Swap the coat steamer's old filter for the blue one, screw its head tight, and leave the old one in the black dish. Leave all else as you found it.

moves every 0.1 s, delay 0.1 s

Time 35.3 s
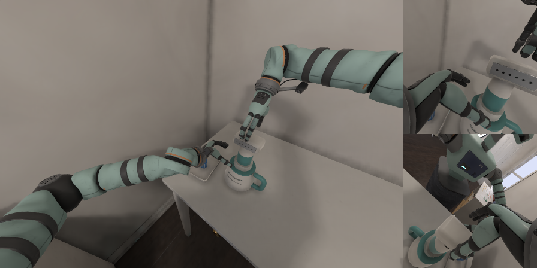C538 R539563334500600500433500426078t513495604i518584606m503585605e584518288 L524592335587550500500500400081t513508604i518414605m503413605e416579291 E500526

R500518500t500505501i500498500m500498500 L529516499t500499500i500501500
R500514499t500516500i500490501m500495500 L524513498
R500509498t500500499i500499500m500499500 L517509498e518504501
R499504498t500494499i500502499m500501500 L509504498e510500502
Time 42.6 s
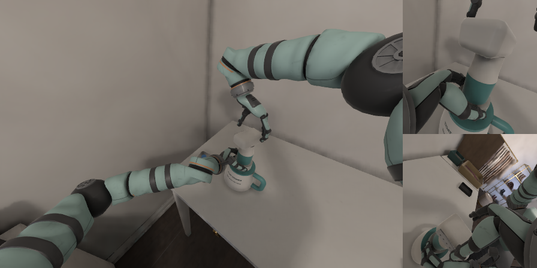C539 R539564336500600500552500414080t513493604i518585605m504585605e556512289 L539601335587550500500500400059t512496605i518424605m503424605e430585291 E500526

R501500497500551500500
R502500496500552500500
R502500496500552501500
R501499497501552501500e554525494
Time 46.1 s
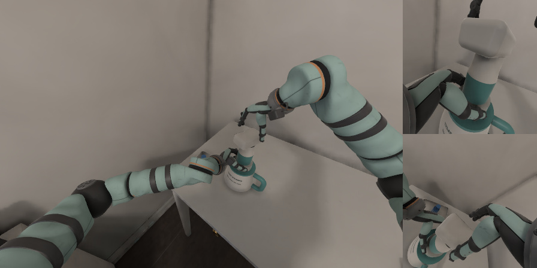C538 R539565336500600500454500589080t513493604i518586605m504585605e603560284 L539601335587550500499500400059t513496605i517424605m504424605e429586291 E500526

R500513498t500514500i500490500m500487500e500515498
R500514498t500513500i500490499m500487500e499517498
R500512498500499500500t500513500i500491499m500488500 Lt503453487
R500507498500498500500t500507500i500489500m500501500
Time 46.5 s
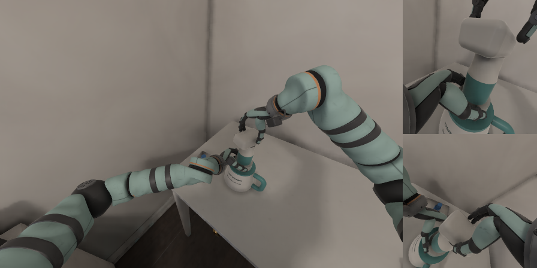C538 R539569336500600500454500589057t513506604i518576606m504575605e603565283 L539601335587550500499500400059t512496605i517425605m504424605e429586291 E500526

R500504498500496500500t500508500i500496501m500497500
R499502497500490500500t501525496i500484500m500490499
R499501497500482500500t503540488i500472496m500483497
R499501497499471499500t504544484i500467494m500480496
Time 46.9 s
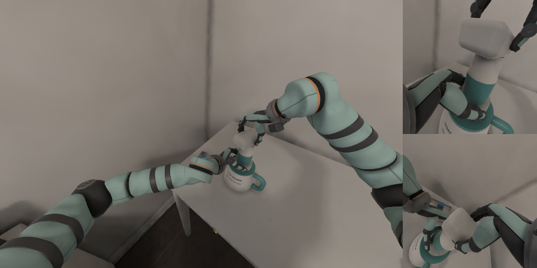C538 R539571336500600501446499584053t513510604i517576605m504576605e604567282 L539601335587550500500500400059t512496605i517424605m504424605e429586291 E500526

R499501497499462499500i499467494
R499501497499454500500
R499501496499449500500
R499501496500447500500
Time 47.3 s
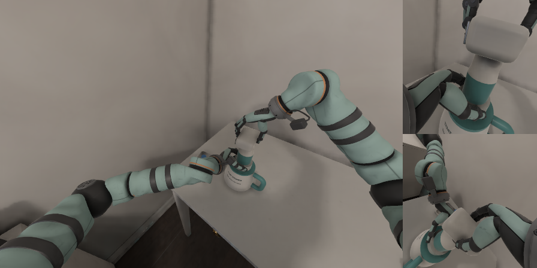C538 R539571335500600500410500543052t513511605i517575605m503575605e603566283 L539601335587550500500500400059t512496605i517424605m504424605e430586291 E500526

R499501496500446499500e480476517
R500501496499446499500
R500501496499447500500
R500501497500447500500
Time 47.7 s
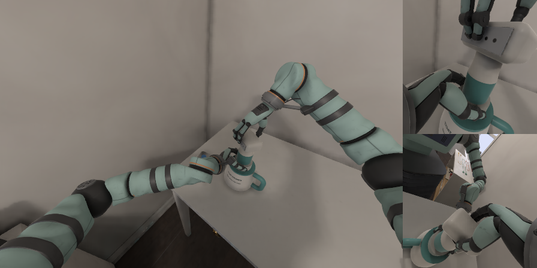C538 R538571334500600500407500464052t512511605i516575605m503575605e596555290 L539601335587550500500500400059t512496605i517424605m504424605e430586291 E500526

R501501497500447499500
R502501497500447499500
R502501497500447500500t506545483m501482497
R502501498500447500500e452453499
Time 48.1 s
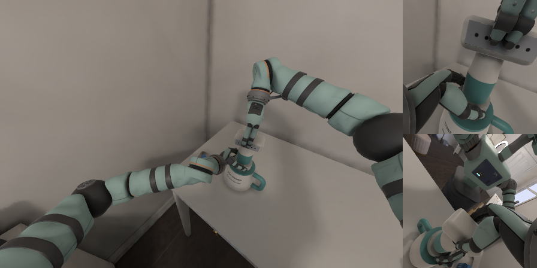C539 R539571334500600500462500407052t512510605i516574605m503574605e581536295 L539601335587550500500500400059t512496605i517424605m504424605e430586291 E500526

R503501498500447499500e453458494
R504500499501447499500
R504500499500446499500
R504500499500446499500
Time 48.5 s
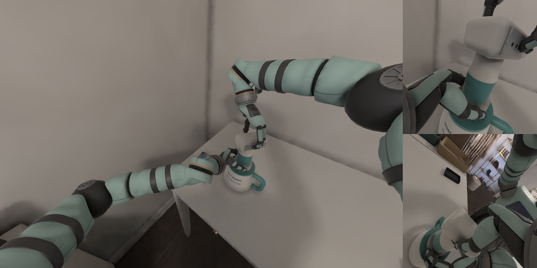C538 R540571334500600500541501409052t514509605i516573605m503573605e565518293 L539601335587550500500500400059t512496605i517424605m504424605e430586291 E500526

R503501500500447500500 Lt505454487
R503501501500447500500
R503500501500447499500t503545482
R502500501500451499500
